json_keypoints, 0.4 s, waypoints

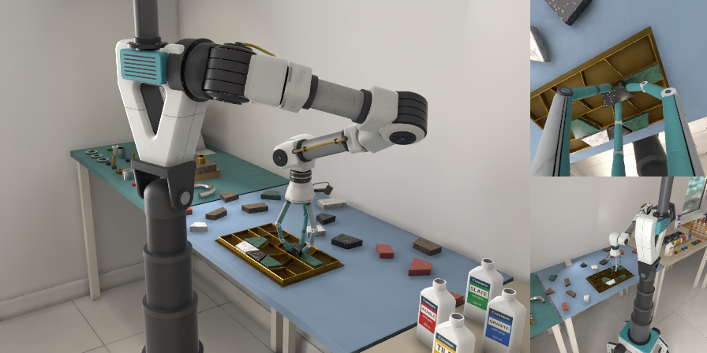R 366 -155 42, 0 0 -100, -96 -27 0, 33, tips 0 -22 199, 19 12 199, -22 12 199. Base. Camera -891 -990 752, 75 58 -31, 61 -79 0
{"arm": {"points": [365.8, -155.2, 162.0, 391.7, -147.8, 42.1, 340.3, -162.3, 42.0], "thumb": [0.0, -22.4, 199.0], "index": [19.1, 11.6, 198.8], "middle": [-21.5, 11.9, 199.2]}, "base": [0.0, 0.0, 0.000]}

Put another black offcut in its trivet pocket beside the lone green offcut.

{"arm": {"points": [365.5, -155.6, 157.0, 384.4, -150.1, 37.0, 346.9, -160.7, 37.0], "thumb": [-1.0, -9.4, 195.1], "index": [6.1, 4.5, 194.7], "middle": [-5.5, -0.1, 193.2]}, "base": [0.0, -0.1, 0.000]}
